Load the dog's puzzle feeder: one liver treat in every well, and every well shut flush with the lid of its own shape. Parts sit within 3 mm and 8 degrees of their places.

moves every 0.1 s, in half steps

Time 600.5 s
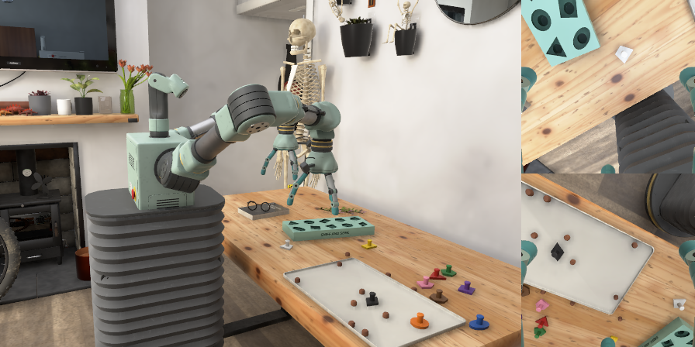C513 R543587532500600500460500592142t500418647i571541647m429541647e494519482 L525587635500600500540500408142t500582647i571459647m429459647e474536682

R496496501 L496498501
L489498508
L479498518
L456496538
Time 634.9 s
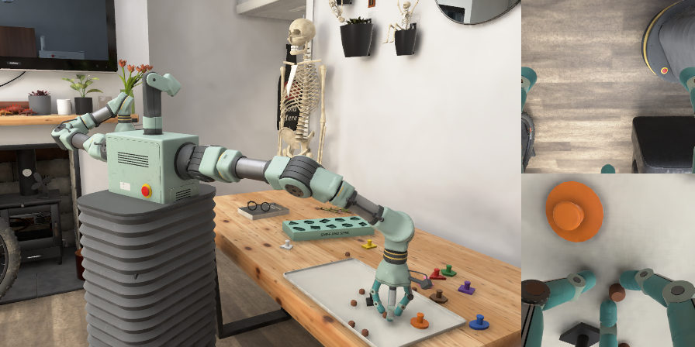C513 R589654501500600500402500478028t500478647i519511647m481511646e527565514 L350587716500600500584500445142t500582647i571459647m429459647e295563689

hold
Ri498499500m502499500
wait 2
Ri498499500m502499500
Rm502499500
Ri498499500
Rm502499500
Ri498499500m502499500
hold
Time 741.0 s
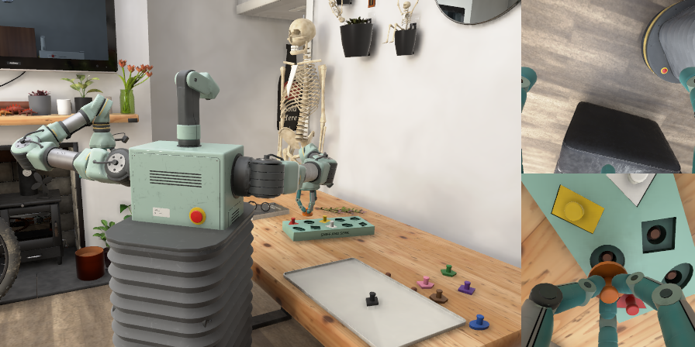C513 R553634672500600500431500428008t500488646i512506646m490506646e555577601 L357587626500600500597500474142t500582647i571459647m429459647e314563583

Rm533481470
R508504497
Rt500526482
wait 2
R501498496
hold
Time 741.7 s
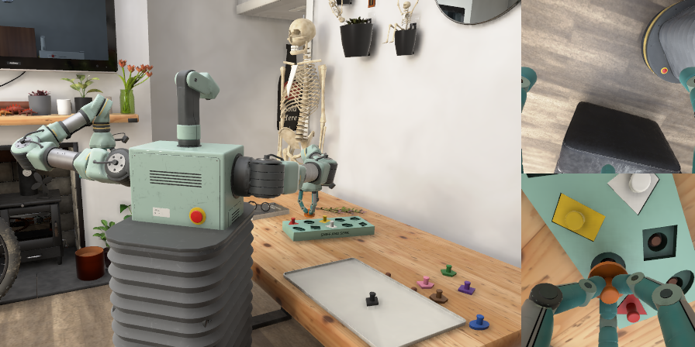C513 R555636671500600500431500428008t500489645i511506646m490506646e555577601 L357587626500600500597500474142t500582647i571459647m429459647e314563583

hold
R501498496
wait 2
R499514496
R500528498
R500538498
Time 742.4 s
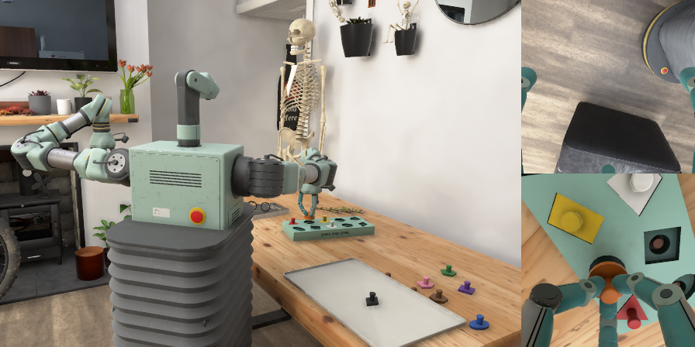C513 R555639671500600500431500427008t500489645i511506646m490506646e555579601 L357587626500600500597500474142t500582647i571459647m429459647e314563583

R502534498
R501526496
R501520496
R501510496
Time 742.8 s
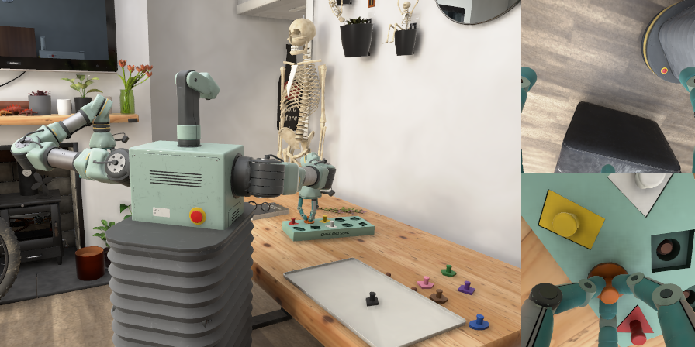C513 R555644671500600500431500427008t500489645i511506646m490506646e554582601 L357587626500600500597500474142t500582647i571459647m429459647e314563583

hold
hold
hold
R501500496t500514492i481489487m519490487
Rt500501500i499500500m501500500
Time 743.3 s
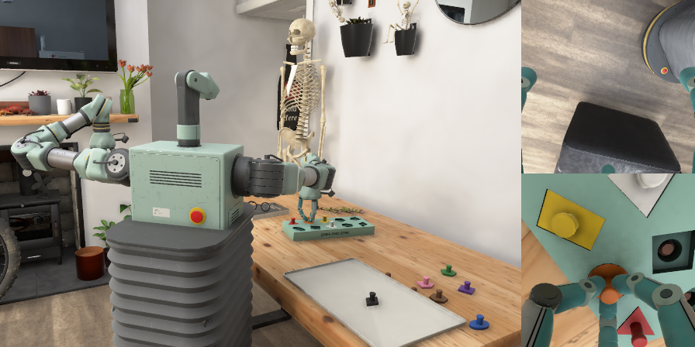C513 R555644672500600500431500427008t500488645i511506646m490506646e554582601 L357587626500600500597500474142t500582647i571459647m429459647e314563583

Rt500499500i501501500m499501500
R501498496t500498500i502501500m498501500
Rt500497499i503502499m498501499
Rt500492500i507504500m493504500
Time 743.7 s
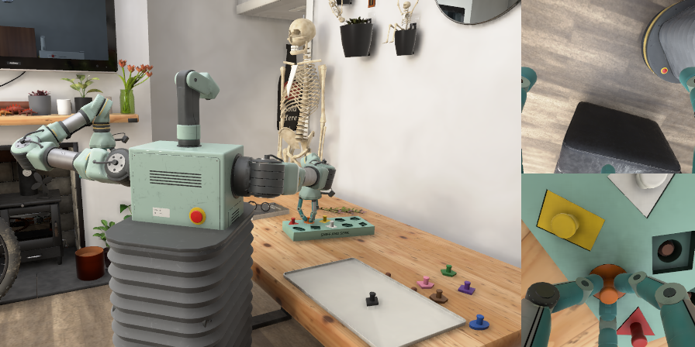C513 R555644671500600500431500428013t500486646i513508646m487507647e554582601 L357587626500600500597500474142t500582647i571459647m429459647e314563583

Rt500490500i507504500m491506500
R499494496t500493501
R499482496m496502500
R501466496m499500500
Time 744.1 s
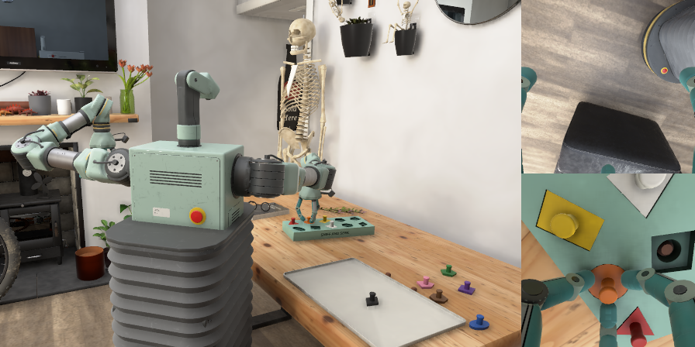C513 R555644671500600500431500427031t500476646i520512646m479512646e554582601 L357587626500600500597500474142t500582647i571459647m429459647e314563583

R507444484500502500500e516480489
R517432467
R533442435500504500500
R549466406500504500500
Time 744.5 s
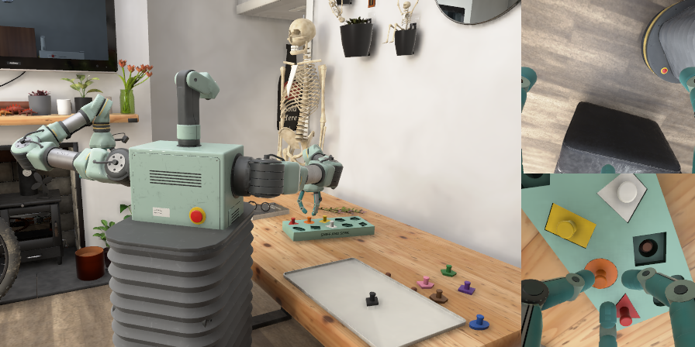C513 R557634667501600500430500428032t500476647i521512646m479512646e561578596 L357587626500600500597500474142t500582647i571459647m429459647e314563583

R559486386500506502500
R562494380500506502500
R562496380
R560498380498504500500
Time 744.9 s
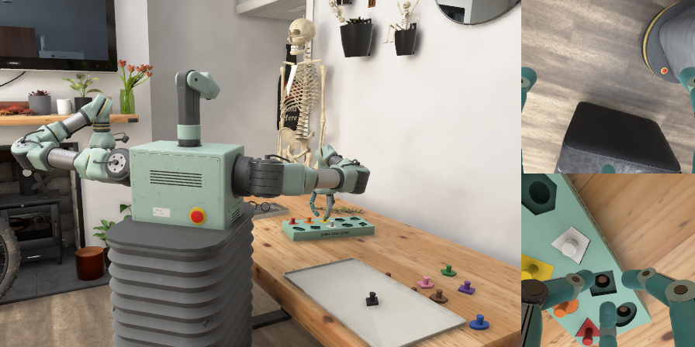C513 R567632649500600501428501431032t500476647i521512646m479512646e579579577 L357587626500600500597500474142t500582647i571459647m429459647e314563583

R558500380498506500500
R559498382
R561498382500506502500
R561498382498506502500
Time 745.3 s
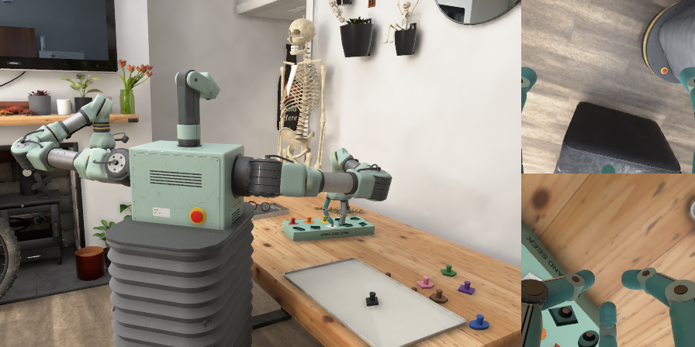C513 R578632626500600501426501433032t500476647i521512646m479512646e590579556 L357587626500600500597500474142t500582647i571459647m429459647e314563583

R563498382
R561498382498504500500
R561498382500506500500
R559498382500506500500
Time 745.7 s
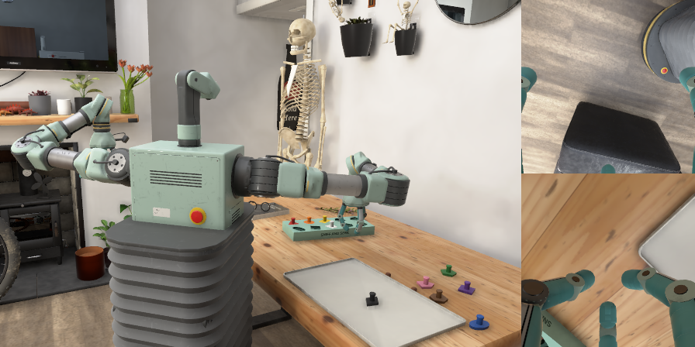C513 R589633605500600500424500435032t500476647i521512646m479512646e595577535 L357587626500600500597500474142t500582647i571459647m429459647e314563583

R559496382500506500500
R559498382
R561498382500506500500
R561498382
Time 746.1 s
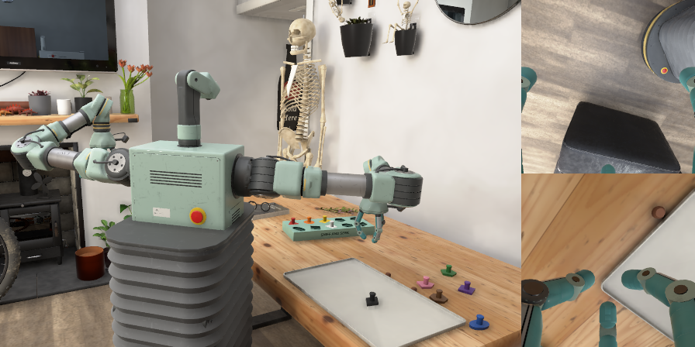C513 R598632587500600500422500438032t500476647i521512646m479512646e596571514 L357587626500600500597500474142t500582647i571459647m429459647e314563583

R561496382500506500500
R559496382500506500500
R559498382
R558498380498506500500
